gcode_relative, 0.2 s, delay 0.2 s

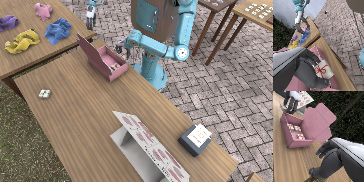R 417 -269 937, 15 9 -99, 84 52 17, 43, tips 15 18 124, 21 76 125, 4 76 125. L 420 76 907, 0 1 -100, -10 99 1, 49, tips 15 -12 125, 21 -76 125, 4 -77 125. Base. Camera 948 681 1669, -42 -36 -83, -71 71 4

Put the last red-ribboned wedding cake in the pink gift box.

T2 G91 G1 X17.0 Y-41.3 Z-1.7 A0.0 B-0.1 C-2.1 S34.6
